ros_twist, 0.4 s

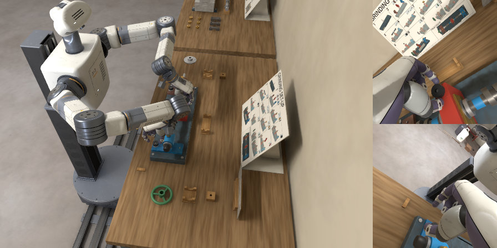R 446 -280 182, 0 0 -100, -100 1 0, 22, tips 15 21 124, 15 72 125, 6 44 74, -10 40 66, -21 39 60. L 534 0 151, 0 0 -100, -100 0 0, 17, tips 11 -24 124, 19 -67 125, 6 -44 69, -10 -42 62, -21 -41 56. Base. Camera 691 -1043 1145, -10 67 -74, 99 14 0

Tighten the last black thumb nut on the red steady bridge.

right_twist: {linear: {x: 0.000, y: 0.000, z: 0.000}, angular: {x: 0.00, y: 0.00, z: 0.00}}
right_gripper: {position: 0.022}
right_thumb: {thumb_x: 0.000, thumb_y: 0.000, thumb_z: 0.000}
right_index: {index_x: 0.000, index_y: 0.000, index_z: 0.000}
right_middle: {middle_x: 0.000, middle_y: 0.000, middle_z: 0.000}
right_ring: {ring_x: 0.000, ring_y: 0.000, ring_z: 0.000}
right_little: {little_x: 0.000, little_y: 0.000, little_z: 0.000}
left_twist: {linear: {x: 0.000, y: 0.000, z: 0.000}, angular: {x: 0.00, y: 0.00, z: 0.00}}
left_gripper: {position: 0.000}
left_thumb: {thumb_x: -0.007, thumb_y: -0.053, thumb_z: -0.011}
left_index: {index_x: 0.006, index_y: 0.053, index_z: -0.013}
left_middle: {middle_x: 0.000, middle_y: 0.000, middle_z: 0.000}
left_ring: {ring_x: 0.000, ring_y: 0.000, ring_z: 0.000}
left_little: {little_x: 0.000, little_y: 0.000, little_z: 0.000}
cmd_vel: {linear: {x: 0.000, y: 0.000}, angular: {z: 0.000}}
